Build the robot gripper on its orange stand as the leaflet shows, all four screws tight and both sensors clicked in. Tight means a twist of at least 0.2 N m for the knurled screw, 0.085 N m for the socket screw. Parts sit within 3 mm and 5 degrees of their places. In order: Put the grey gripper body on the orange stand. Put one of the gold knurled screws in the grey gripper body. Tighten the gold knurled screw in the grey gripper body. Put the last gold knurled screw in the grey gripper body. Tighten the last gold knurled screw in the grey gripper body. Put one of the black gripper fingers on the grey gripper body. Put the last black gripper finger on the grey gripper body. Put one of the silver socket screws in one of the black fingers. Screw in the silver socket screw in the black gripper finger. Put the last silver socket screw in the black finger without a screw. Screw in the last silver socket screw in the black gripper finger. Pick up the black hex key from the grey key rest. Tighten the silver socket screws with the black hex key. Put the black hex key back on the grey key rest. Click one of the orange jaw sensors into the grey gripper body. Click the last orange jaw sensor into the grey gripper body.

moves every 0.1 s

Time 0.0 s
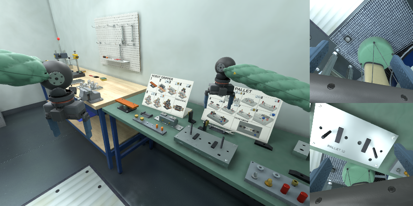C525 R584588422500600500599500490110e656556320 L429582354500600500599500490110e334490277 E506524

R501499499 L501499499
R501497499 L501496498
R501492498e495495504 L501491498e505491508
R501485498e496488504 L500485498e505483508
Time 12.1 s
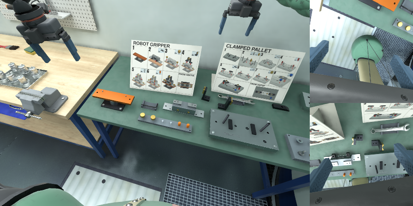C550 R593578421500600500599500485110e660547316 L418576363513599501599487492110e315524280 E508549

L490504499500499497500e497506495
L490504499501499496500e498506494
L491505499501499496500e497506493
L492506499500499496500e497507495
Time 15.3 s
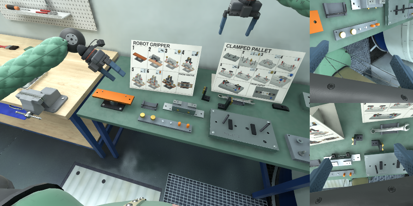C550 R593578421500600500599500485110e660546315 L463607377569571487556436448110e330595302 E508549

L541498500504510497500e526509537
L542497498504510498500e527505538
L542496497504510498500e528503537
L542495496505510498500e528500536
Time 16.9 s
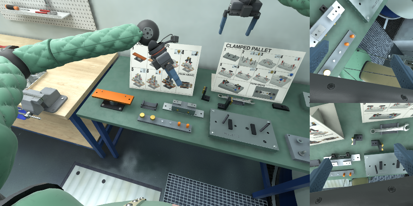C550 R593578420500600500599500485110e660546314 L525604366552579469512457411110e372576354 E508549

L522500491506509503500e527475520
L519501492506508504500e527477518
L517501492506508504500e528474517
L515501493506508504500e526473515
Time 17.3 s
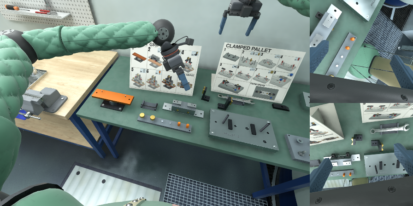C550 R593578420500600500599500485110e660546314 L533605363544585470503465406110e383563361 E508549

L513502494506507504500e525474513
Re494502507 L511503495506507504500e525474512
L509503496506507505500
Re493505507 L507503497506506505500e524475509
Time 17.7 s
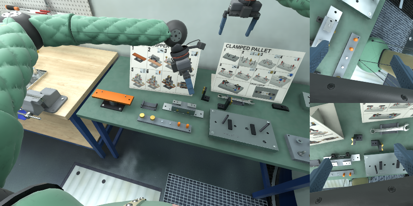C550 R593579420500600500599500485110e660546314 L538608362535590473495473404110e392552366 E508549

L506502498506506505500e522468507
L505502499506506505500e521471506
L503503499505505505500e521475505
L502502501505505504500e520477504
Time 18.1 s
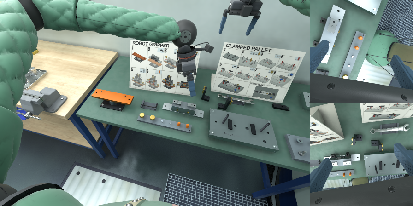C550 R592578420500600500599500485110e659546314 L541609362526594478488481403110e401537368 E508549

L500503502505505504500e521480503
L500501502505504505500e519479502
L499501503505504505500e519481502
L498501503505504505500e518481501
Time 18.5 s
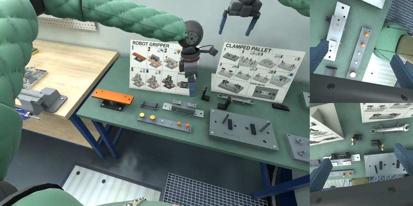C550 R592579420500600500599500485110e659547314 L541611364518597483483487402110e408526369 E508549

L497501504505504504500e517481500
L497501504505504504500e516484500
L496500505504503504500e516486500
L495500505504502504500e515486499
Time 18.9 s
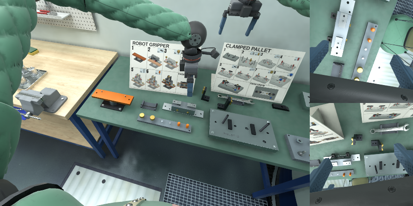C550 R592579420500600500599500485110e659546314 L540612366511599489478492403110e413516368 E508549

L496499505504502504500e515487499
L496499504504502503500e514489499
L495499505504502503500e512490499
L495499504503502503500e512492499
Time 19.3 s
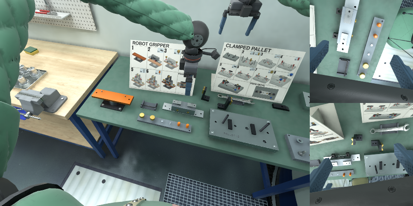C550 R592578420500600500599500485110e659546315 L538612369506600494476496403110e418508366 E508549

L495498504503502503500e511494500
L496498504503502502500e510495500
L496498504502501502500e510496500
L496498503502501502500e509497500
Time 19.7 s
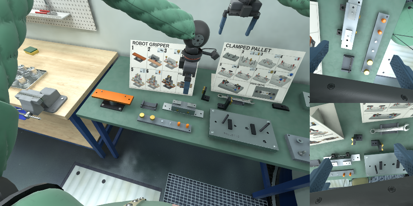C550 R592578420500600500599500485110e659546315 L537611371502600498474498404110e421502365 E508549

L497498502502501502500e509499501
L497498502e507502502
L497498502501500501500e506503502
L497498501e506503502
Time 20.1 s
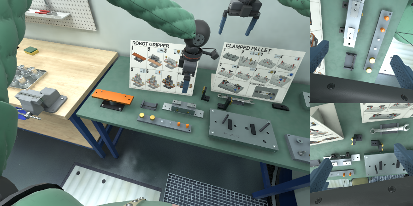C550 R592578420500600500599500485110e659546315 L536611372500600499473500404110e422499364 E508549

hold
hold
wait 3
L497498498
hold
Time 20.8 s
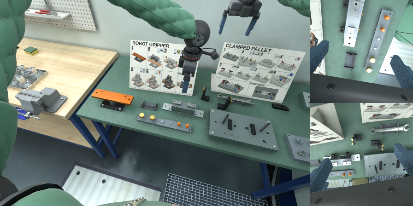C550 R592579420500600500599500485110e659546315 L536611372500600499473500404110e423499363 E508549

hold
L499498499
hold
L499500499501501500474
L501510501
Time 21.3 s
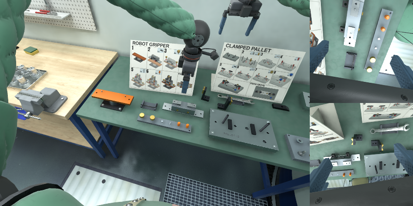C550 R592578420500600500599500485110e659546315 L536612372500600500472500404110e423499363 E508549

L504521504500500500500
L506533508e519527512
L508542510e523531513
L508542510501500500500e522534513
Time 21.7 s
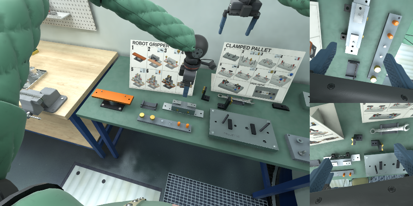C550 R592578420500600500599500485110e659546315 L539628376500600500472500404084e429507367 E508549

L507539508e521533512
L504528506
L502518503
L501508501
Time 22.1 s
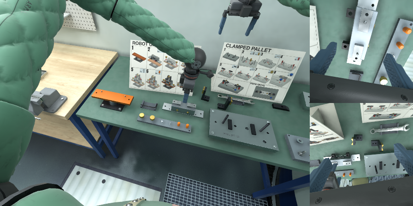C550 R592579420500600500599500485110e659546314 L541640378500600500472500404084e434516370 E508549

L500501500
hold
hold
L499512499
L498526499e511524506
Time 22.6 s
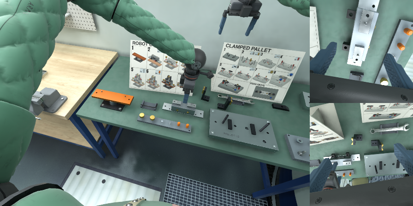C550 R592578420500600500599500485110e659546315 L542642379500600500472500404084e435518371 E508549

L498537500e514530507
L499541500500501500500e514533507
L499541498e514534506
L499536498e506540506
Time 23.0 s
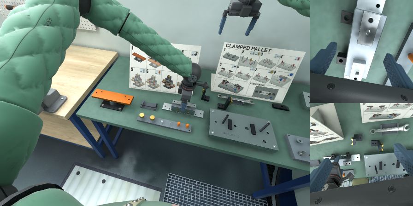C550 R592578420500600500599500485110e659546314 L542659379499600500472500404084e440528373 E508549

L498525498e498539505
L498513499e496531504
L499505499e500519502
Le502512501
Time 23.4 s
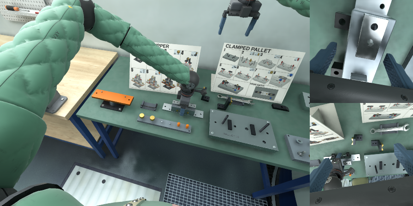C550 R592579420500600500599500485110e659546314 L541668379500600500472500404084e438539374 E508549

hold
L500497499500500500460
L499499499500500500460
L499499499500500500460
